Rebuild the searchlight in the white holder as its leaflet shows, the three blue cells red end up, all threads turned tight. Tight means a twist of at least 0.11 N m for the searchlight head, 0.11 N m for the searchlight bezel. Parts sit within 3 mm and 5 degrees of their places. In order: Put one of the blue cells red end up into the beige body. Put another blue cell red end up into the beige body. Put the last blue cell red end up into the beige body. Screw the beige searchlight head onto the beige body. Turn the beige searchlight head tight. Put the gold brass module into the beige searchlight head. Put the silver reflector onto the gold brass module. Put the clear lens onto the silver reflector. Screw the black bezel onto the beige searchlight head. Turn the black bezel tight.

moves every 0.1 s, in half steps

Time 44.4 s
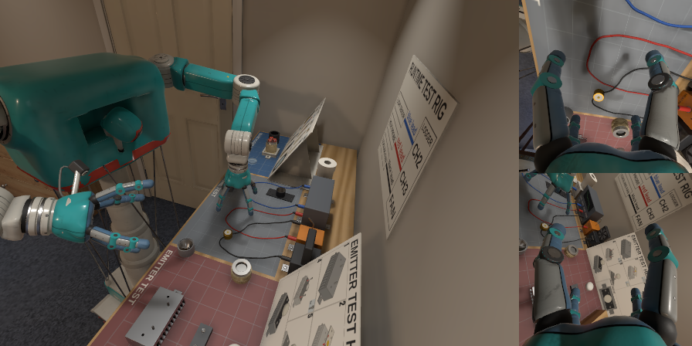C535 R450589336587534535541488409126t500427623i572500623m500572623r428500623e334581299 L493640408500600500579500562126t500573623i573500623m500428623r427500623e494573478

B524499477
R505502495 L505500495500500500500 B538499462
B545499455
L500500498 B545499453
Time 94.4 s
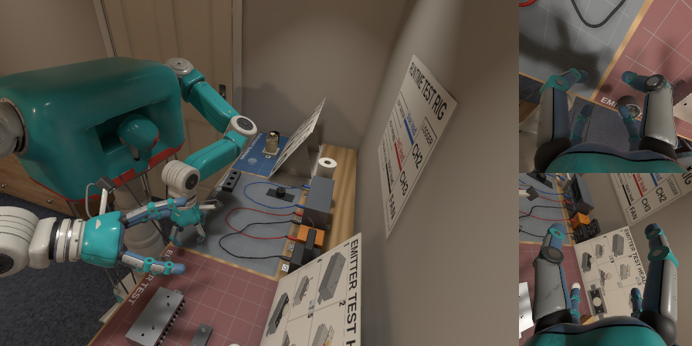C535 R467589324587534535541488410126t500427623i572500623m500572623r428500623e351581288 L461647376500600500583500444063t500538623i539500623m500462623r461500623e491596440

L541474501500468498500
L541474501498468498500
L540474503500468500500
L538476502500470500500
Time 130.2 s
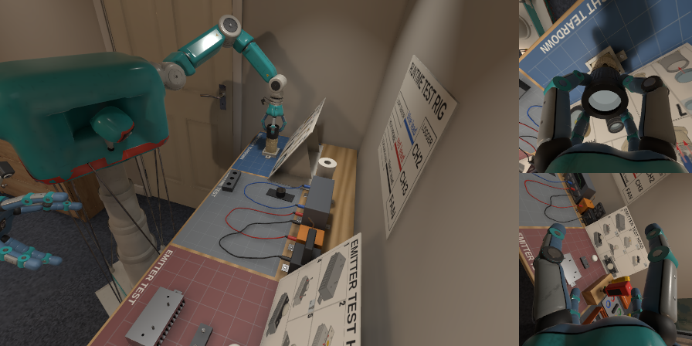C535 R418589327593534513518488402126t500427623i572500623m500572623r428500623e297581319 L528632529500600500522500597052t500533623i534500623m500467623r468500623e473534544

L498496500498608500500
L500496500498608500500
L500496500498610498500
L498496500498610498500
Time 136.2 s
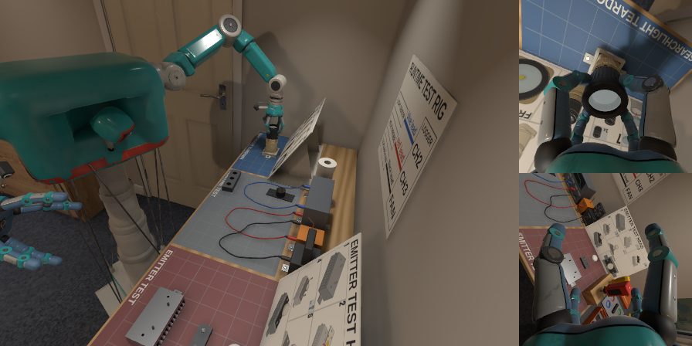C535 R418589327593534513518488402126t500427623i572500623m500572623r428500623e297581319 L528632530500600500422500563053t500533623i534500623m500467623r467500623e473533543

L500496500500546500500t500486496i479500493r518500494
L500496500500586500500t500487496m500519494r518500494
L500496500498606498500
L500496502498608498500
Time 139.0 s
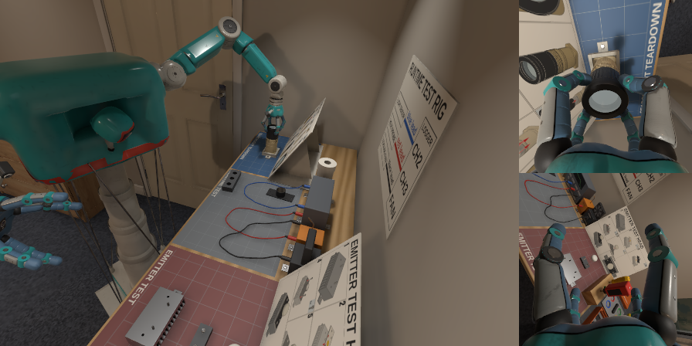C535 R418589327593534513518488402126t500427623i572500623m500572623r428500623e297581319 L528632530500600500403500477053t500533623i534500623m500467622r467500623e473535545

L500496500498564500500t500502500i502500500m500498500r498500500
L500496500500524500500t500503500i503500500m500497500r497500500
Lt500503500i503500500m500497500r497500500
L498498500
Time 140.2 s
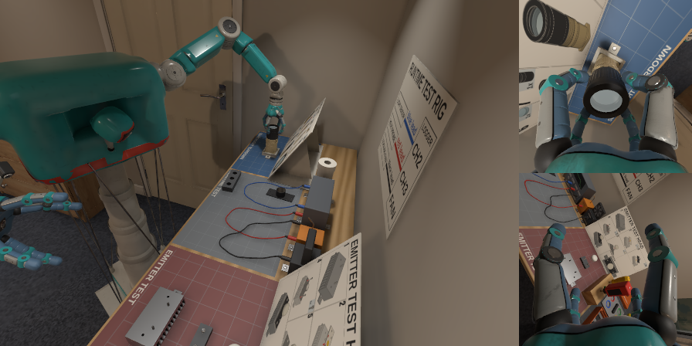C535 R418589327593534513518488402126t500427623i572500623m500572623r428500623e297581319 L528632530500600500439500421063t500539623i539500623m500462623r462500623e472536546

L500498500502396502500
L498498500502396502500r499500500
L498498500502396500500
L498496500502396500500
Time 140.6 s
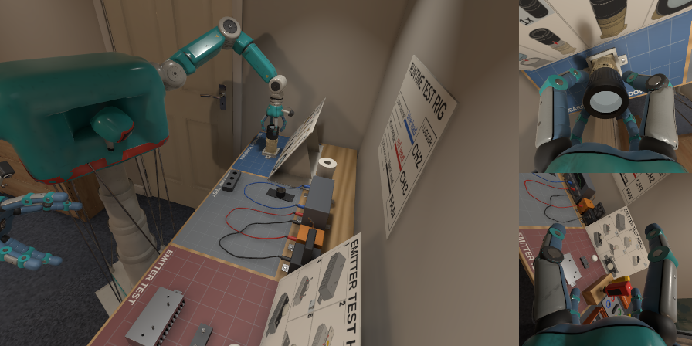C535 R418589327593534513518488402126t500427623i572500623m500572623r428500623e297581319 L528632529500600500521500402064t500539623i539500623m500462623r461500623e473535545

L500496502500396500500
L500498502500398500500
L500498502502398500500
L500498500502396500500
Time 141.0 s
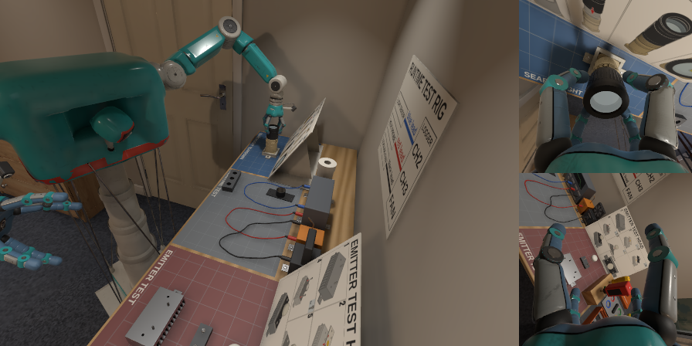C535 R418589327593534513518488402126t500427623i572500623m500572623r428500623e297581319 L528632530500600500583500444064t500539623i539500623m500462623r461500623e473535545

L498498500502396500500t500496500i496500500m500504500r504500500
L498498500500396500500i495500500r505500500
L500498500500404500500t500496500
L500498500500440500500t500496500i495500500m500504500r505500500
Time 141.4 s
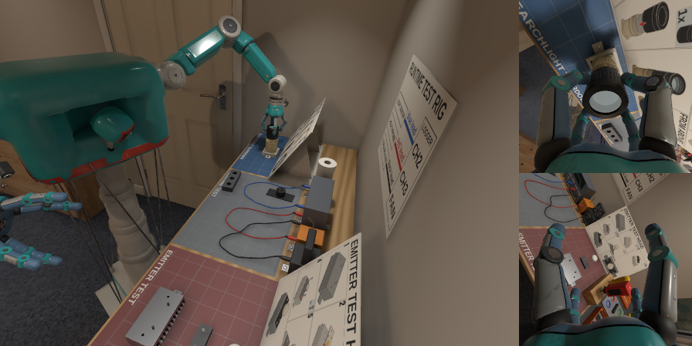C535 R418589327593534513518488402126t500427623i572500623m500572623r428500623e297581319 L528632530500600500599500516058t500536623i535500623m500464623r464500623e473534545

L500498500500478500500t500496500i499500500m500499500r500500501
Lt500496500i501500500r499500500
Lt500496499i492500498m500508499r508500498
L498498500500508500500t500491497i484500495m500517496r516500495
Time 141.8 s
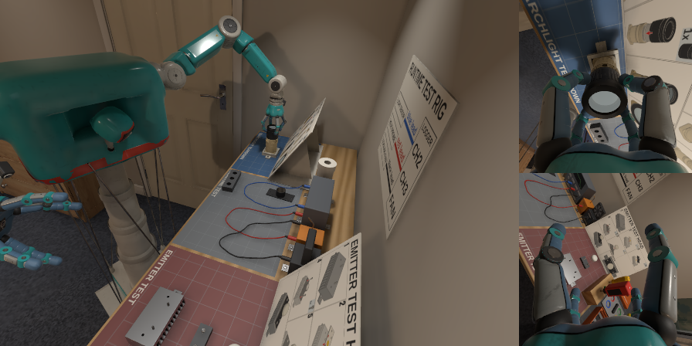C535 R418589327593534513518488402126t500427623i572500623m500572623r428500623e297581319 L528632530500600500597500525056t500533623i535500623m500463623r465500623e473534544

L498498500500544500500t500487496i478500493m500523493r521500493
L500498500500584500500r520500494
L500498500500604500500
L500496500498608500500
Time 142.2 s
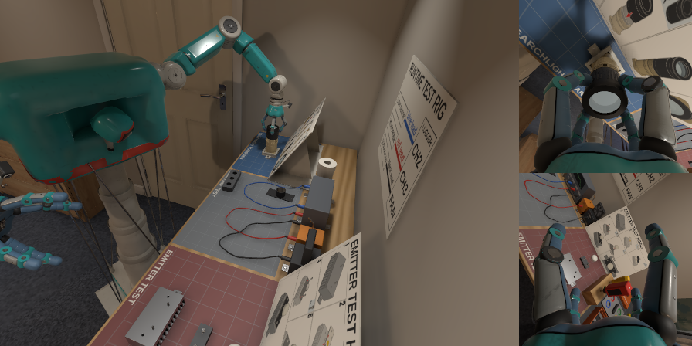C535 R418589327593534513518488402126t500427623i572500623m500572623r428500623e297581319 L528632529500600500597500474053t500532623i533500623m500465623r466500623e473535545

L500496500498608500500
L500498500498608498500i480499494
L500498500498610498500
L500496500498608500500
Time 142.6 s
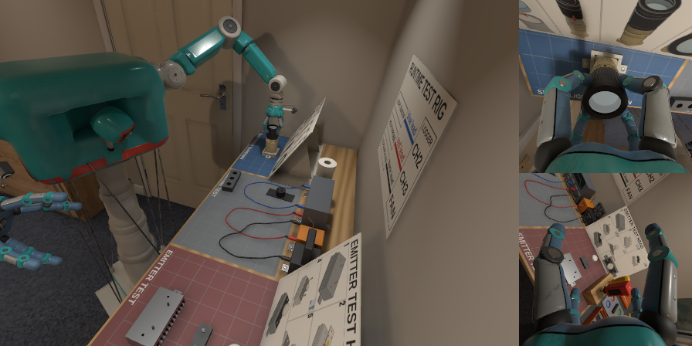C535 R418589327593534513518488402126t500427623i572500623m500572623r428500623e297581319 L528632529500600500549500413053t500532623i533500623m500466623r466500623e473535545

L500496500500608500500
L500498500498608498500
L498498500498608498500
L500496500498608500500
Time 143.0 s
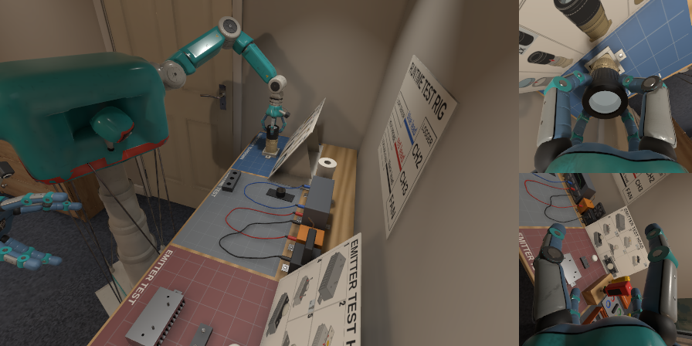C535 R418589327593534513518488402126t500427623i572500623m500572623r428500623e297581319 L528632529500600500481500402053t500532623i533500623m500466622r466500623e473535545

L500496500498610500500
L500498500498602500500
L498498500500566500500i482499494m500519494r520499494
L500498500500528500500
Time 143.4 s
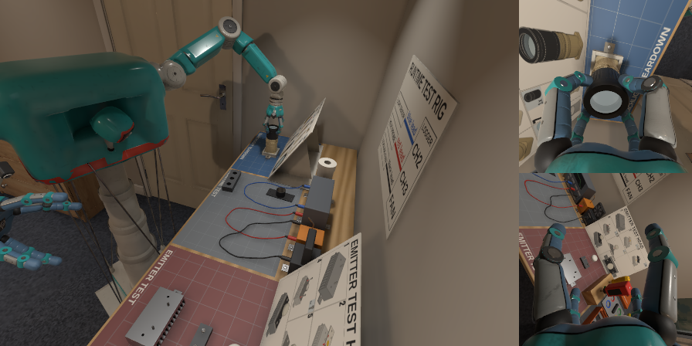C535 R418589326593534513518488402126t500427623i572500623m500572623r428500623e297581319 L528632529500600500419500441052t500533623i532500623m500467622r466500623e473535545

L500498500
hold
Lt500490497i486499496m500514496r516499495
Lt500497499i495500499m500505499r505500499
Lt500501500i501500500m500499500r499500500
Lt500502500i502500500m500498500r498500500
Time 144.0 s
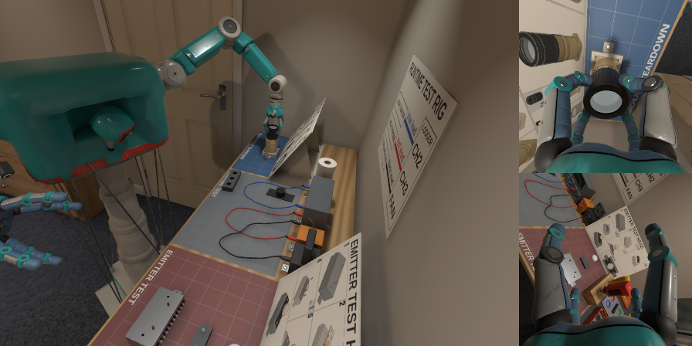C535 R418589327593534513518488402126t500427623i572500623m500572623r428500623e297581319 L528632529500600500418500443054t500534623i533500623m500466623r465500623e473535545

Lt500503500i503500500m500497500r497500500
Lt500504500i504500500m500496500r497500500
Lr497500500
Li504500500m500498500r498500500
hold
Lt500501500
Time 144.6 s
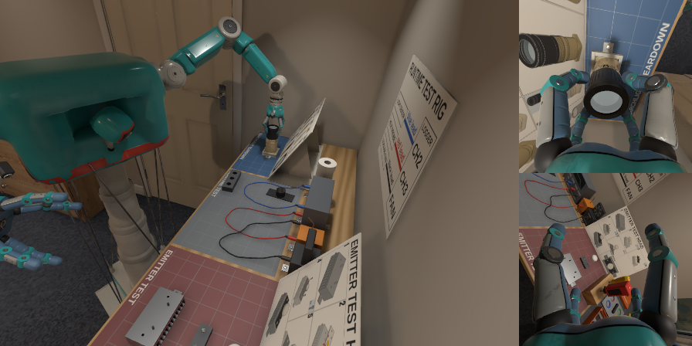C535 R418589327593534513518488402126t500427623i572500623m500572623r428500623e297581319 L528632529500600500417500444063t500539623i539500623m500462623r461500623e473535545

Lm500499501
hold
L498494502
L498478502
L500458500e484484504
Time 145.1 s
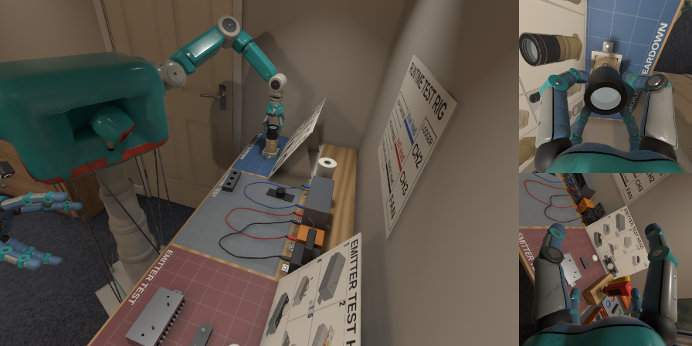C535 R418589327593534513518488402126t500427623i572500623m500572623r428500623e297581319 L528629529500600500417500444065t500539623i539500623m500461623r461500623e472534545

L500442500500500498500e476478507
L500438500502500494500t500504500i505500500m500496500r496500500
L500446496505502482500t500513500i513500500m500488500r488500500
L504454492507506472500r488500500
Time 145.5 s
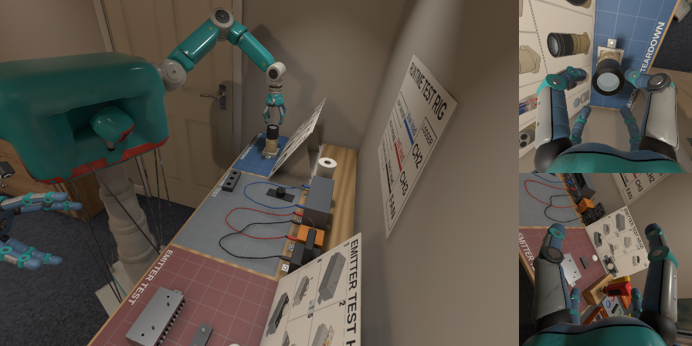C535 R418589327593534513518488402126t500427623i572500623m500572623r428500623e297581319 L529618529510600502417509445078t500546623i545500623m500455624r455500623e466528546

L506462486509508466500
L507466482509508464500
L511472476509506464500
L515476472507506466500
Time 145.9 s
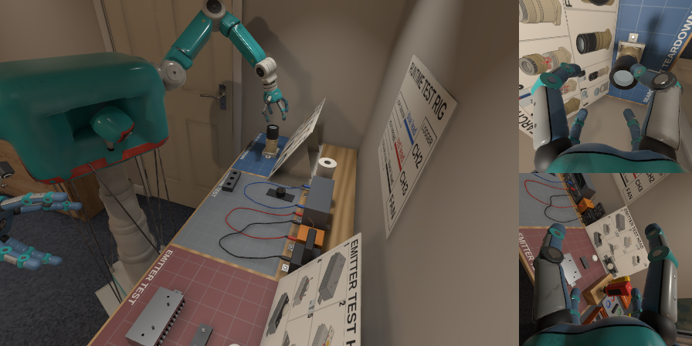C535 R418589327593534513518488402126t500427623i572500623m500572623r428500623e297581319 L531612525533594507419532451089t500552623i551500623m500449623r449500623e459520544

L517482469507508466500
L517486469509508466500
L517488467509506464500
L517488467509506464500
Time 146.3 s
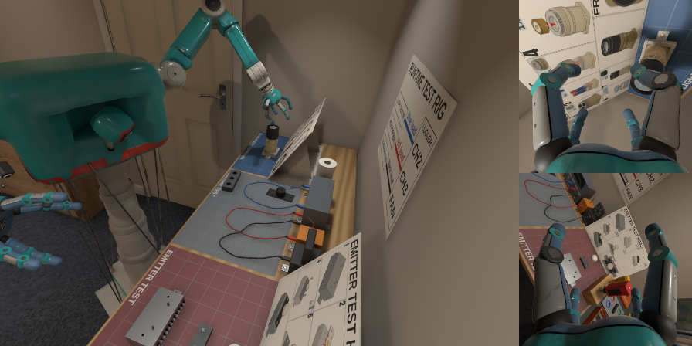C535 R418589326593534513518488402126t500427623i572500623m500572623r428500623e297581319 L535608517559580510429557458089t500552623i551500623m500449623r449500623e459517542

L519486467509508464500
L519486467507508464500
L519488469507506466500
L517488471507506470500
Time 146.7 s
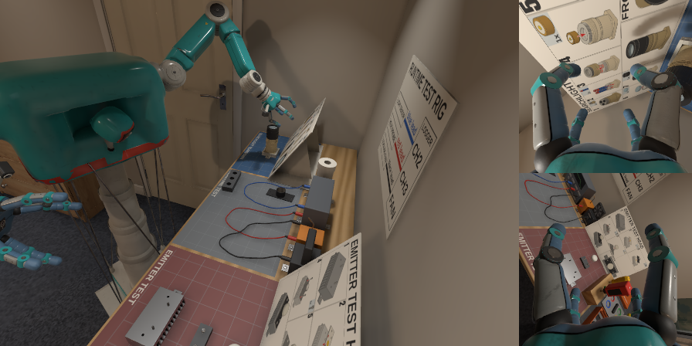C535 R418589327593534513518488402126t500427623i572500623m500572623r428500623e297581319 L539606511575565510442573464089t500552623i551500623m500449623r449500623e463523545

L510492484505504482500
L502494494502502492500
L500496500
hold
hold
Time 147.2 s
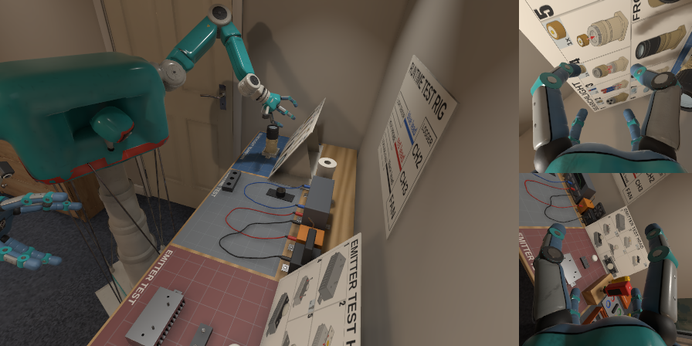C535 R418589327593534513518488402126t500427623i572500623m500572623r428500623e297581319 L541605508581558510448579467089t500552623i551500623m500449623r449500623e465525545

hold
L498498502
hold
hold
hold
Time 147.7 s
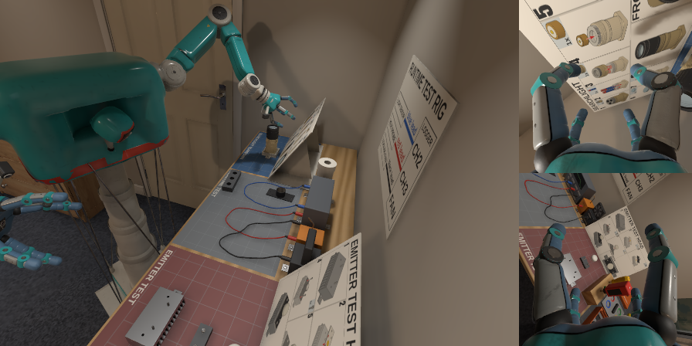C535 R418589327593534513518488402126t500427623i572500623m500572623r428500623e297581319 L541605509581558510448579467089t500552623i551500623m500449623r449500623e465525545

hold
hold
hold
hold
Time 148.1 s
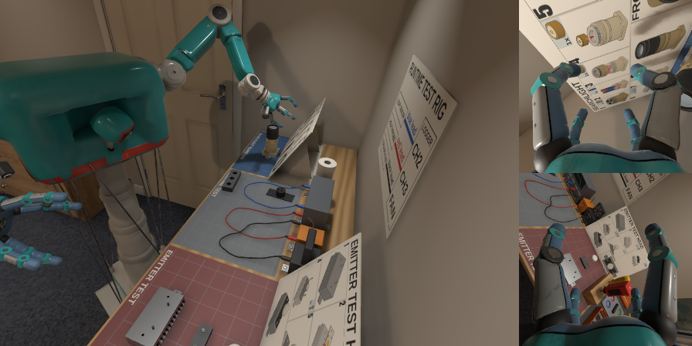C535 R418589327593534513518488402126t500427623i572500623m500572623r428500623e297581319 L541605509581558510448579467089t500552623i551500623m500449623r449500623e465525545

hold
hold
hold
hold
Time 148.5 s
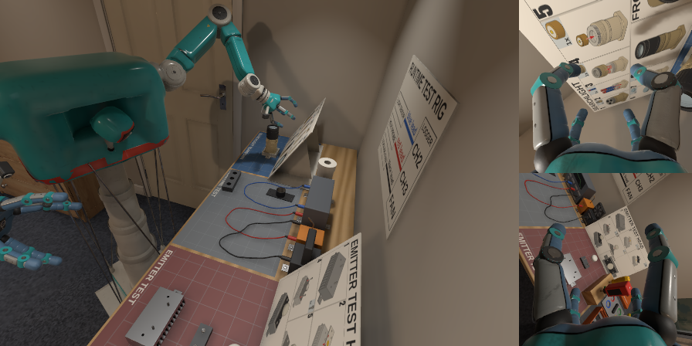C535 R418589327593534513518488402126t500427623i572500623m500572623r428500623e297581319 L541605509581558510448579467089t500552623i551500623m500449623r449500623e465525545

done
